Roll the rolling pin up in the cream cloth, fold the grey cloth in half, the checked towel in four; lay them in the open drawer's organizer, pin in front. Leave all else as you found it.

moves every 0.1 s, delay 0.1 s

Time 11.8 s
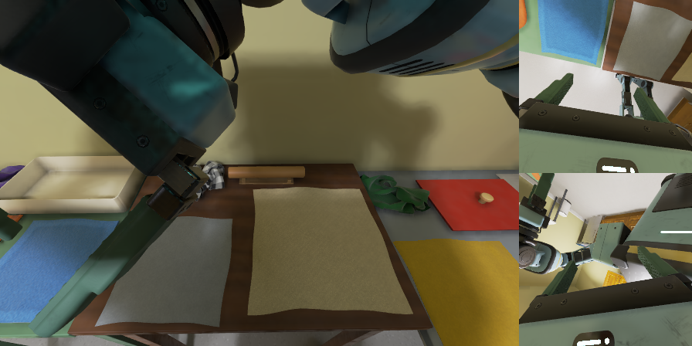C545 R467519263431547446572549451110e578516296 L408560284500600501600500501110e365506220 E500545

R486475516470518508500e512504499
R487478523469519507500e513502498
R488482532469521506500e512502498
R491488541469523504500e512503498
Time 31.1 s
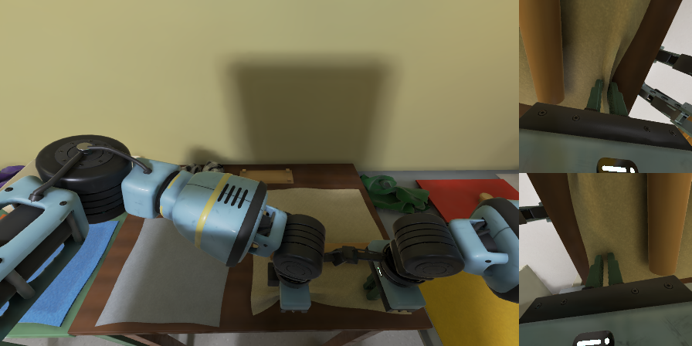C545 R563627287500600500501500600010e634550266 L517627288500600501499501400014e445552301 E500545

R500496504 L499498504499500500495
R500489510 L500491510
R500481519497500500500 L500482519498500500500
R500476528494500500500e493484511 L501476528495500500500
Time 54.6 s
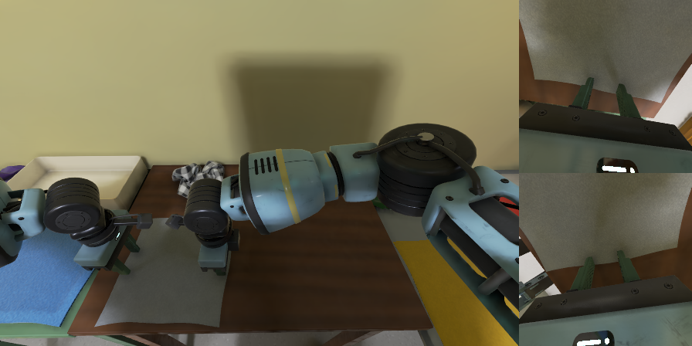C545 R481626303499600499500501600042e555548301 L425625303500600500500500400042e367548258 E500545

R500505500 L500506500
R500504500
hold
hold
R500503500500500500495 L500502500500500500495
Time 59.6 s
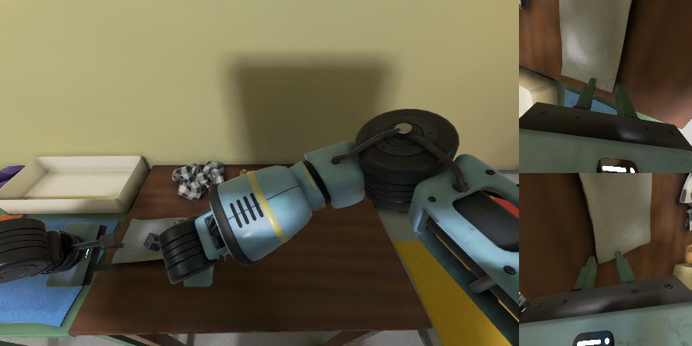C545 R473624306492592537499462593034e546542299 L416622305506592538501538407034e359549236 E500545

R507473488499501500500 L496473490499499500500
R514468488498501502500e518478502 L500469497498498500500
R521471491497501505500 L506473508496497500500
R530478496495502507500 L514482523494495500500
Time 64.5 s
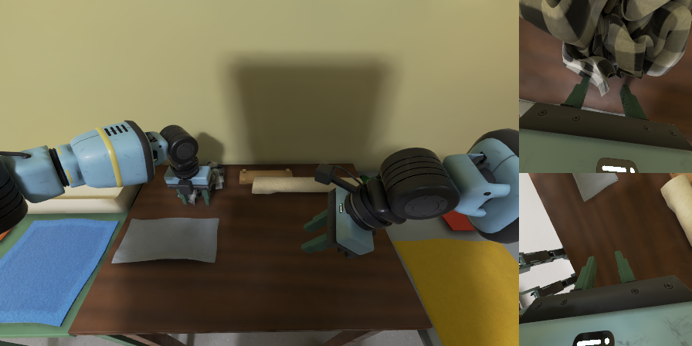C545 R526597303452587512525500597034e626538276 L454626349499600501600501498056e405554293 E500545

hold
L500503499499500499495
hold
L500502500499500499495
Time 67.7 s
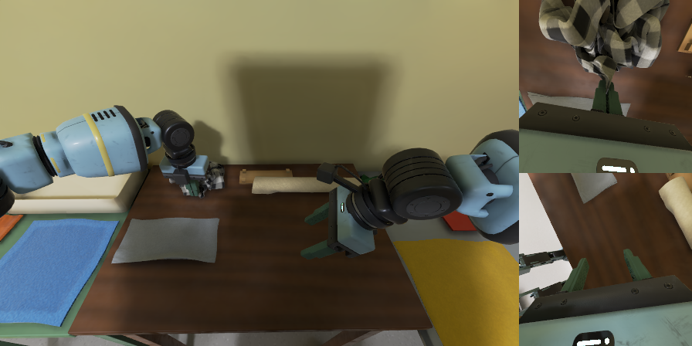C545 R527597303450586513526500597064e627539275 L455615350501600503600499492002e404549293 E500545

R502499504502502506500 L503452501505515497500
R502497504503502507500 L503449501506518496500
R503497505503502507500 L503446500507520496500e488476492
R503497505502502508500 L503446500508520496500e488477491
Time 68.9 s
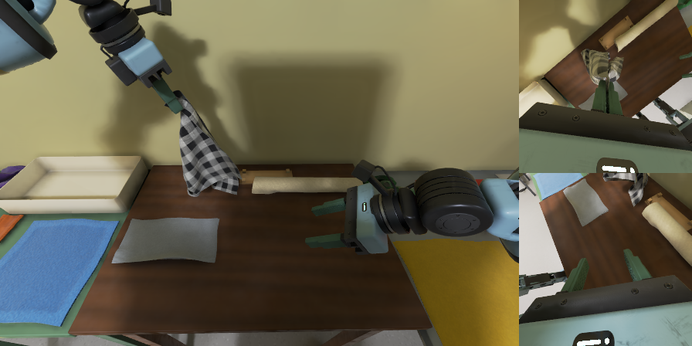C545 R530594308431568525533499594064e636544263 L461547348528594521562499422002e395524285 E500545

R500500501500500501500 L514449491505514497500e511478499
L516451491505514497500
R501499501501501502500 L517452490505514497500
R502497503502502504500 L520454489505514497500
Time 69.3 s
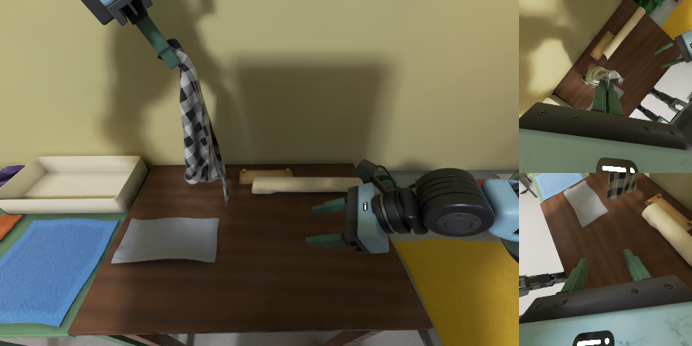C545 R530593308430567525533499594064e637544263 L467524344537590522544503410002e400515285 E500545

R503497504502502506500 L523460489505514497500
R504497505503502508500 L527463488506515496500
R504496506503503510500 L528467487506515496500e518485501
R505495507504503511500 L528470487505515497500e520484500
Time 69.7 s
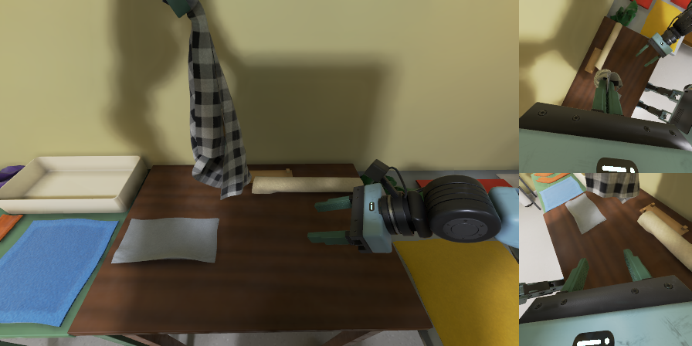C545 R531592310425559530536499593064e639546259 L478507339546587520524509403002e408508286 E500545

R504495506504503511500 L527473488505514497500
R504497505503503509500 L524479490504512497500
R503497505502502507500 L518483492504509498500
R502498504501501505500 L512488495503506499500
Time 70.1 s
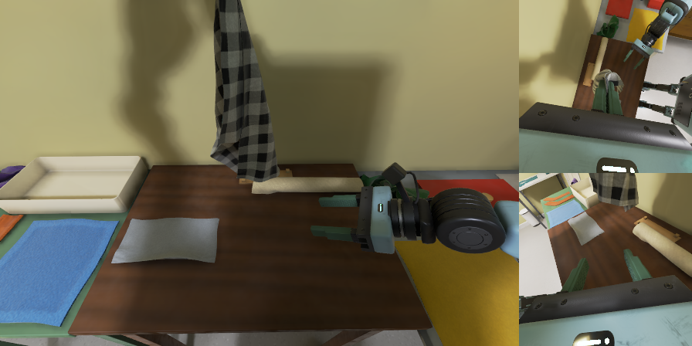C545 R533591313419546536540500592064e641548254 L489497334552584516506515401002e416503287 E500545

R501499502501501503500 L507493497502504499500
L503497498
hold
hold
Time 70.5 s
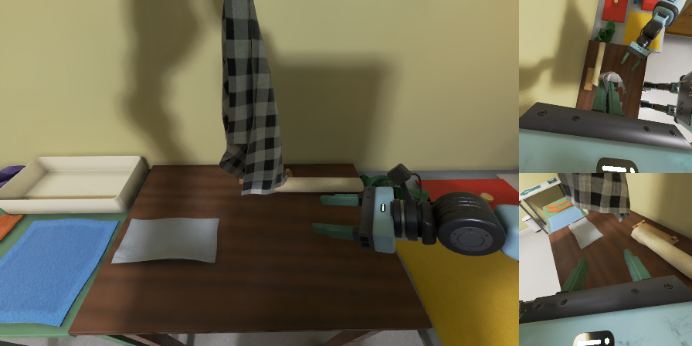C545 R533590314417542537541500591064e642549253 L491494332554583516501518402002e419501287 E500545

hold
hold
hold
hold
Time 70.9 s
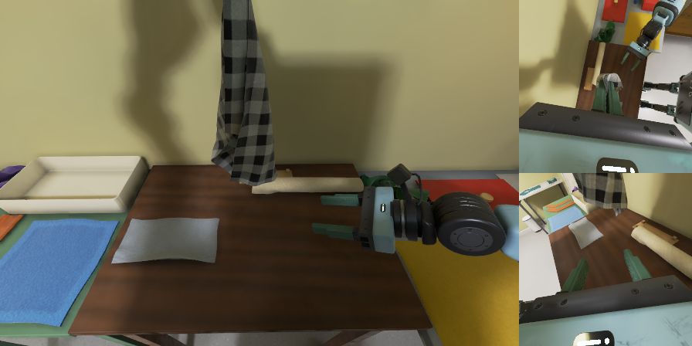C545 R533590314417542537541500591064e642549253 L491494332554583516501518402002e419501287 E500545

hold
hold
hold
hold
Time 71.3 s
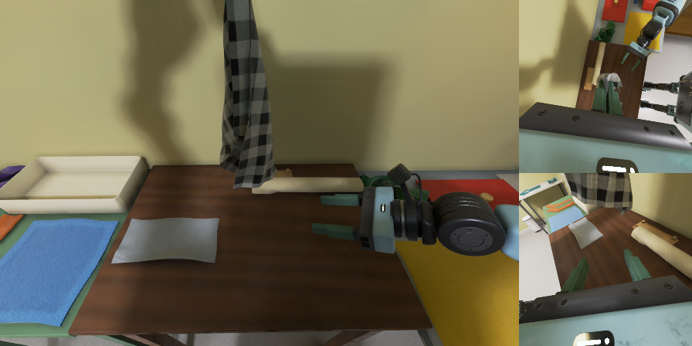C545 R533590314417542537541500591064e642549253 L491494332554583516501518402002e419501287 E500545

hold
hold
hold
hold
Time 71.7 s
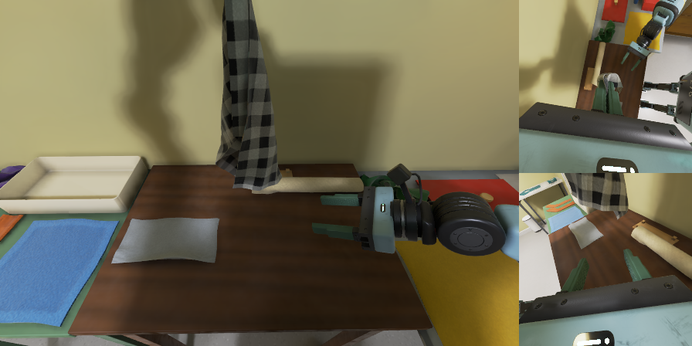C545 R533590314417542537541500591064e642549253 L491494332554583516501518402002e419501287 E500545

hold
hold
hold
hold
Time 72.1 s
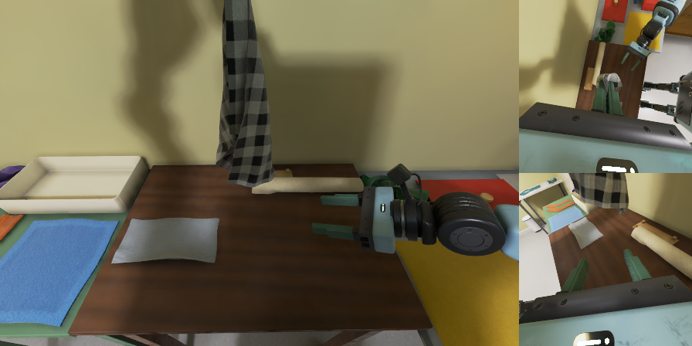C545 R533590314417542537541500591064e642549253 L491494332554583516501518402002e419501287 E500545

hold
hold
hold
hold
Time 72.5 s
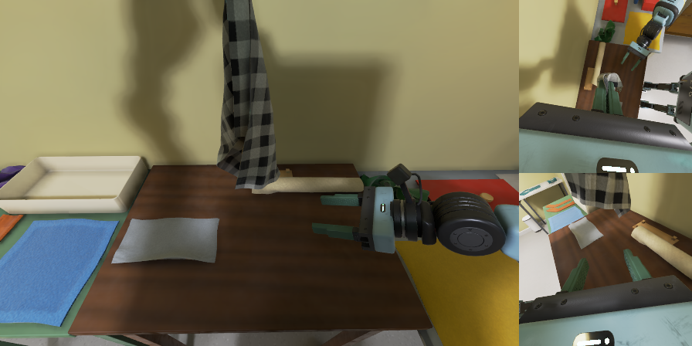C545 R533590314417542537541500591064e642549253 L491494332554583516501518402002e419501287 E500545

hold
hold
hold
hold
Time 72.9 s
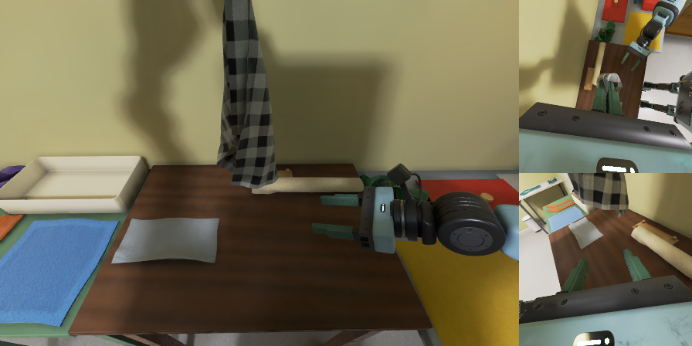C545 R533590314417542537541500591064e642549253 L491494332554583516501518402002e419501287 E500545

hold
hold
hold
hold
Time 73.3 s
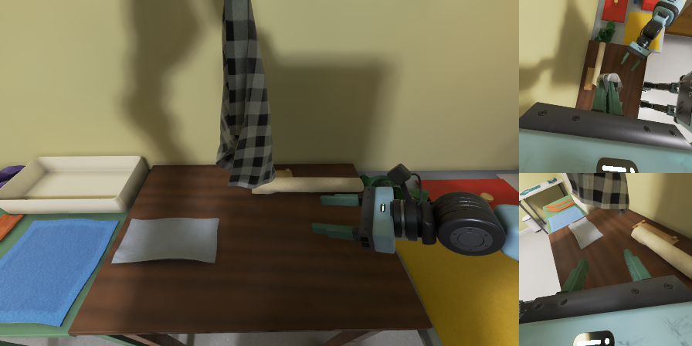C545 R533590314417542537541500591064e642549253 L491494332554583516501518402002e419501287 E500545

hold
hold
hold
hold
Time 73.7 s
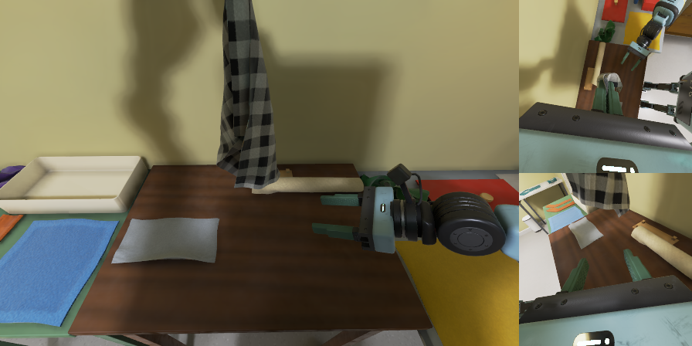C545 R533590314417542537541500591064e642549253 L491494332554583516501518402002e419501287 E500545

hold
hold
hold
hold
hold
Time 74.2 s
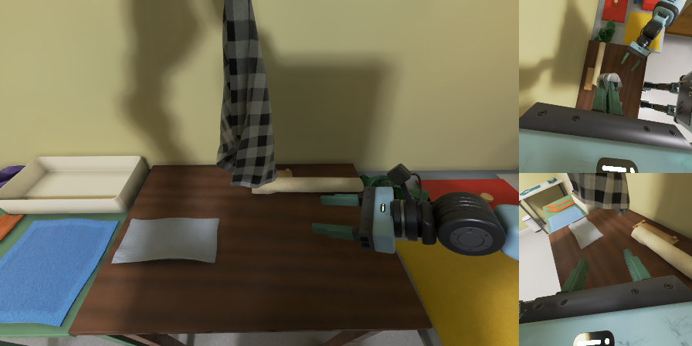C545 R533590314417542537541500591064e642549253 L491494332554583516501518402002e419501287 E500545

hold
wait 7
R499499500 L500500500498498499500
R498498501500501500500 L500500500497496499500
R497498502500502500500 L500500501495493499500
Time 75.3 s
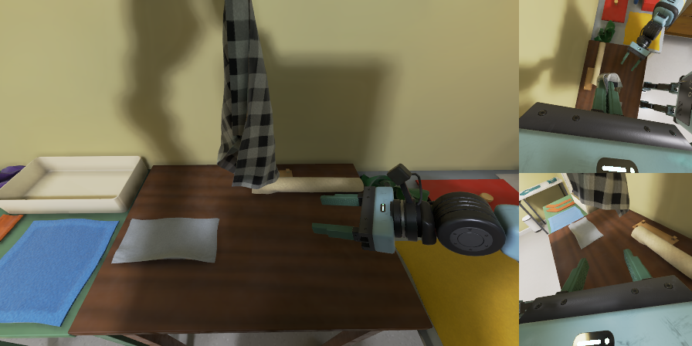C545 R533590314417542537541500591064e642549253 L491494332554583515502517401002e419501287 E500545

R496498503500502500500 L500500500493489498500
R495497504500503500500 L500500500491486497500
R494496505500504500500 L500500500490483497500
R493495505501505501500 L500500500487480497500e499495496
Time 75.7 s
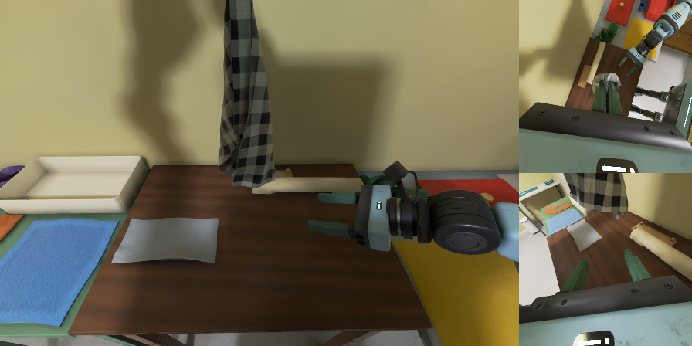C545 R531589315419542540544500590064e641550254 L491494332554583515517507402002e419501286 E500545

R493494506501505501500 L500500500486478496500
R492494506500505500500 L500499500485477496500
R492493507500506500500 L500500500485477496500
R492494507501506501500 L500500500485478496500
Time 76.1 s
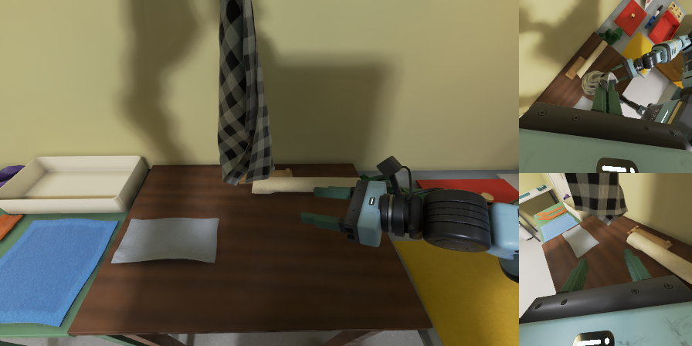C545 R528586317421542546550500586064e639554257 L491494332554583516547486413002e418499285 E500545

R492494506501506501500 L500500500485477496500
R492494506500505501500 L500500500485477496500
R492494506500505501500e493504510 L500500500486477496500e497495496
R492494506501505500500 L500499500486477496500
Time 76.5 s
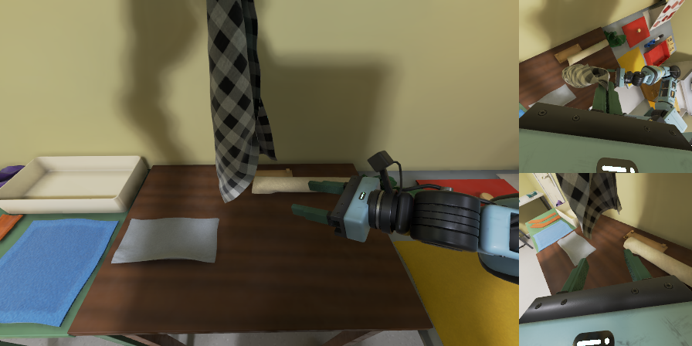C545 R525584320425540553558500582064e636559260 L491494332554583515571465439002e418498285 E500545

R492494506501506500500 L500500499485477496500
R492495506500506500500 L500501500485477496500
R492494507500505501500 L500500501485477496500
R492494506501505501500 L500499500485477495500
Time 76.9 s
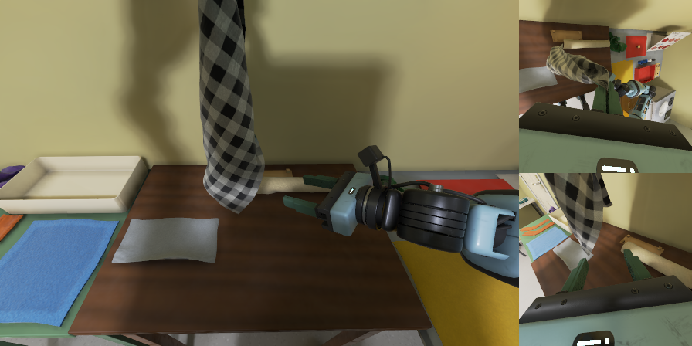C545 R521582323430540559564500577064e633561265 L491494332554583515583451475002e418497283 E500545

R492494506501505501500 L500500500486477496500e498495495
R492494505500505500500 L499500500486477496500
R493493506500505500500 L500500500486478496500
R493494505501505501500 L500499500486479496500
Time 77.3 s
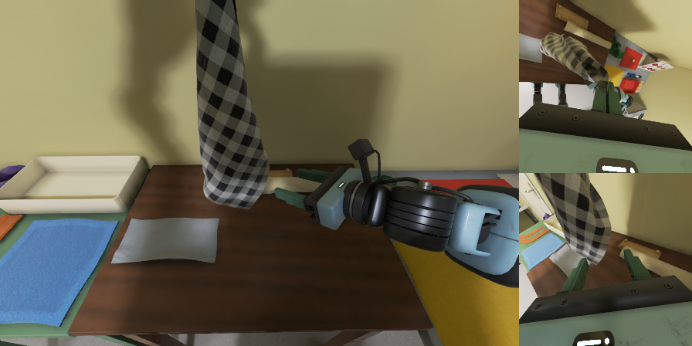C545 R518579325434539564570500572064e628564270 L491494332554583516581444516002e417495282 E500545

R494495505501505501500 L500500500487481496500
R495496504500504500500 L500500500490485497500
R495497503500503500500 L499500500492488498500
R497498502 L500500500495491499500
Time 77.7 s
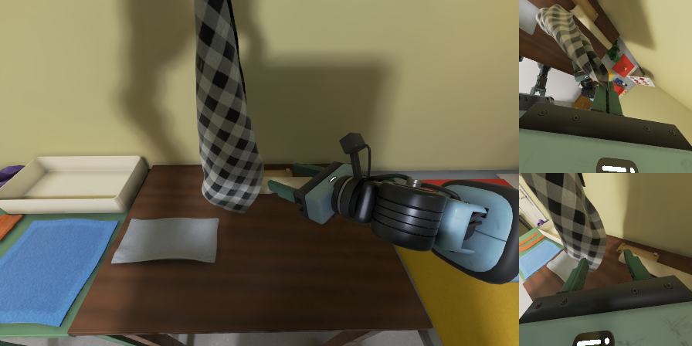C545 R515576327438538569574500567064e624566274 L491494332554583515570446547002e417494281 E500545

R498499502500501500500 L500500500497494499500e499496497
L500500500498497499500
hold
L500500500
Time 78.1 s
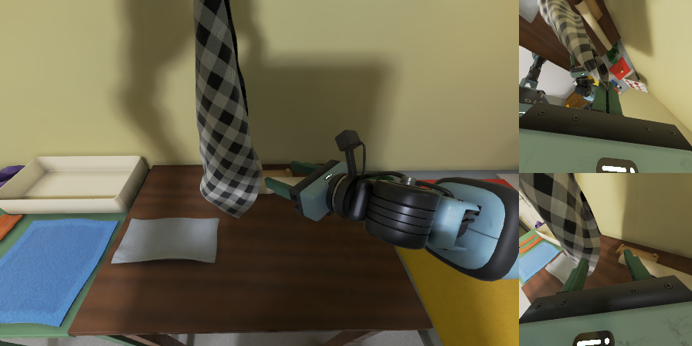C545 R514576328439538570576500565064e622566276 L491494332554583516564448557002e417493280 E500545

hold
hold
hold
hold
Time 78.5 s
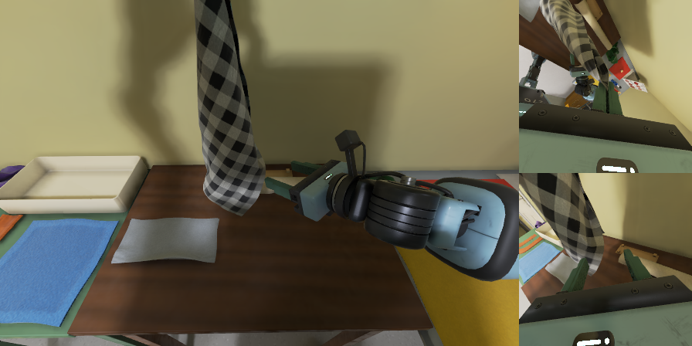C545 R514576328439538570576500565064e622566276 L491494332554583515563448557002e417493280 E500545

hold
hold
hold
hold
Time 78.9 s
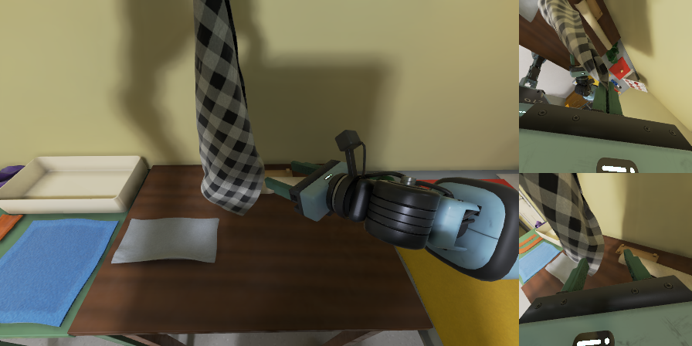C545 R514576328439538570576500565064e622566276 L491494332554583515564448557002e417493280 E500545

hold
hold
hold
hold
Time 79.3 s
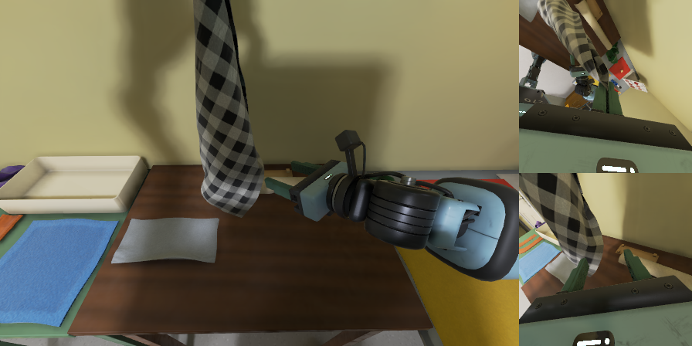C545 R514576328439538570576500565064e622566276 L491494332554583515564448557002e417493280 E500545

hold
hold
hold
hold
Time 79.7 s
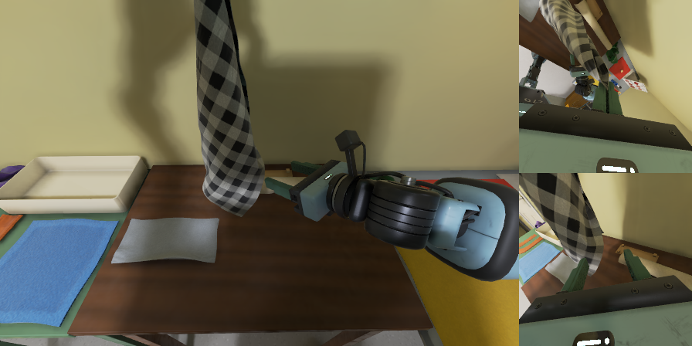C545 R514576328439538570576500565064e622566276 L491494332554583515564448557002e417493280 E500545

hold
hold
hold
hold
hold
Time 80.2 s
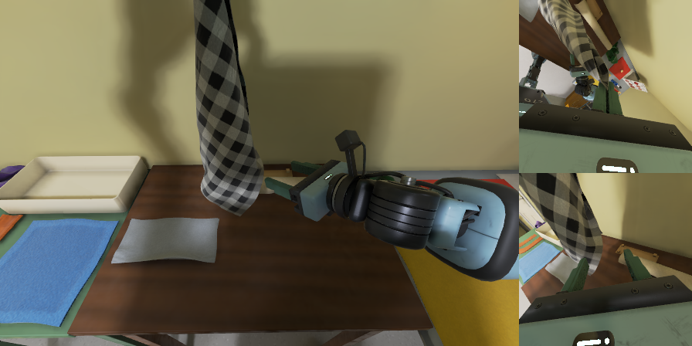C545 R514576328439538570576500565064e622566276 L491494332554583515564448557002e417493280 E500545

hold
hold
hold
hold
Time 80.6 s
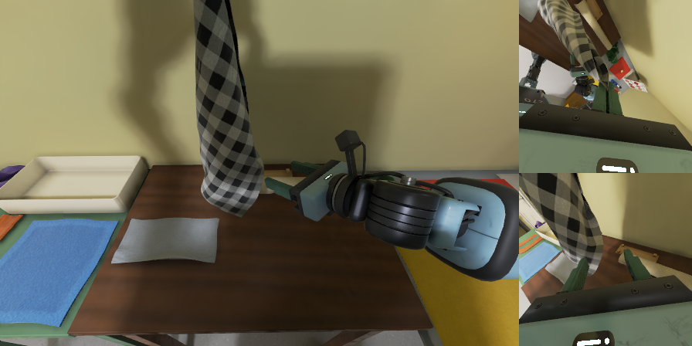C545 R514576328439538570576500565064e622566276 L491494332554583515564448557002e417493280 E500545

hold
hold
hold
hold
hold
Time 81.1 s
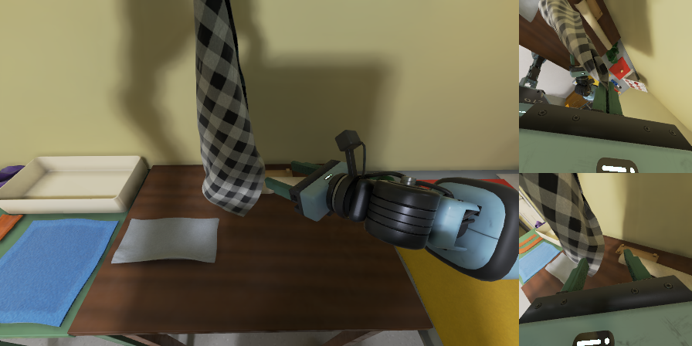C545 R514576328439538570576500565064e622566276 L491494332554583515564448557002e417493280 E500545

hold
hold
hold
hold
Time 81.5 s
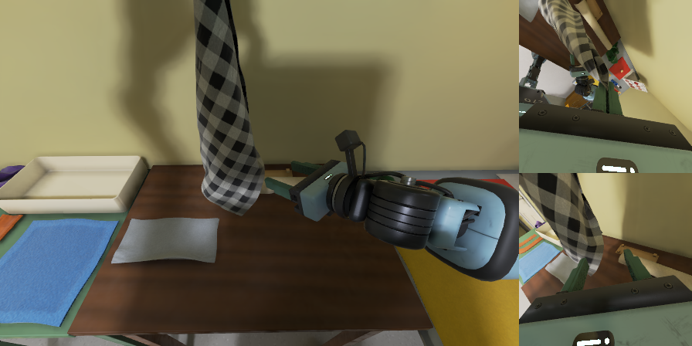C545 R514576328439538570576500565064e622566276 L491494332554583515564448557002e417493280 E500545

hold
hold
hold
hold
R500501503500497500500
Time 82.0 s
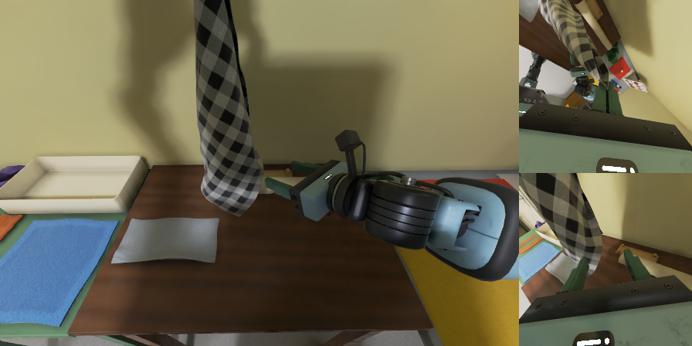C545 R514576328439538570576500565064e622566276 L491494332554583515564448557002e417493280 E500545

R500501506500492500500
R500503511500485500500
R500504514500481500500
R501502512500484500500
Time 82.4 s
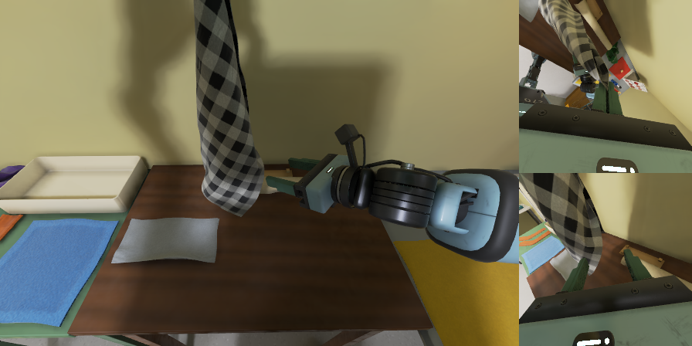C545 R514577331429538560565500576064e625563274 L491494332554583515564448557002e417493280 E500545

R501501508500489500500e503476502
R499502505500491500500e501475504
R500501505500492500500e499473505
R500502504499492500500e496473506
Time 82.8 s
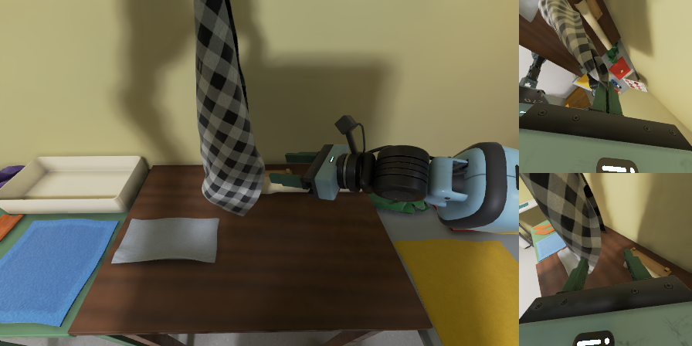C545 R514578335420538547551500586064e627553275 L491494332554583515564448557002e417493280 E500545

R500502505499492500500e495472506
R502502507500493499500e495479505
R502502507500494499500e496492504
R500500504500494500500e497501503
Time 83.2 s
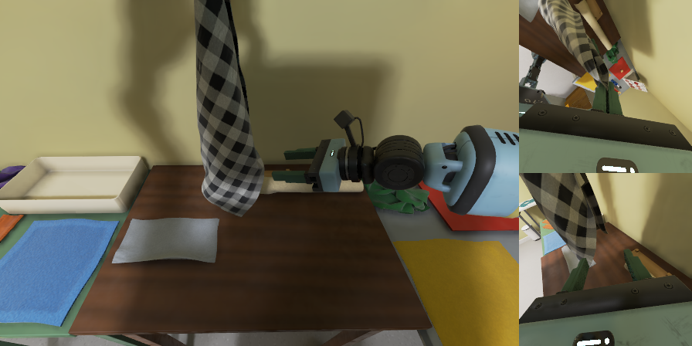C545 R515579338416538538541500591064e625542277 L491494332554583515564448557002e416493280 E500545

R499499503500494501500e498511502
R499499504500494501500
R501501504500493500500
R501501504500494500500
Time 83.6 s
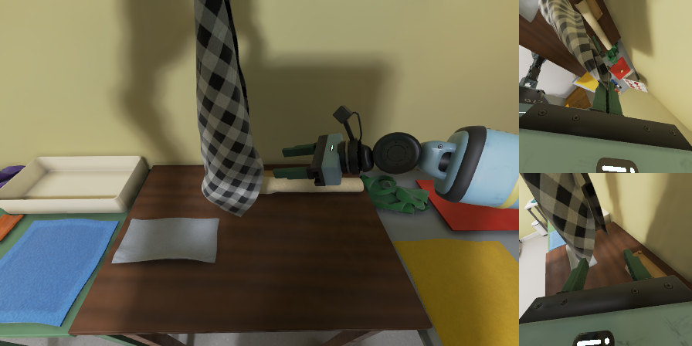C545 R514579340413538531533501594064e624546278 L491494332554583515564448557002e416493280 E500545

R501501504500494500500
R501501506500491500500
R502502511500485500500
R502503513500482500500
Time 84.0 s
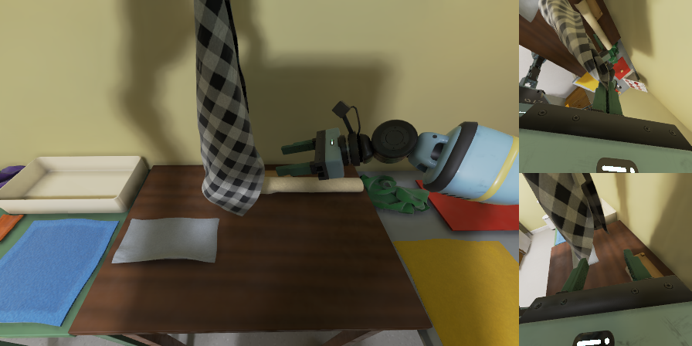C545 R515579343409538516518501598064e620556281 L491494332554583516564448557002e416493280 E500545

R502502511501485501500
R501501506501491501500
R501500502
hold
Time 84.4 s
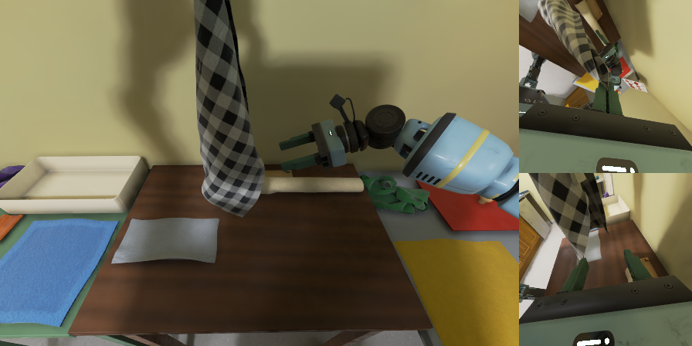C545 R516580346407537502502500600064e615560284 L491494332554583515564448557002e417493280 E500545

hold
R500501501
hold
hold
hold
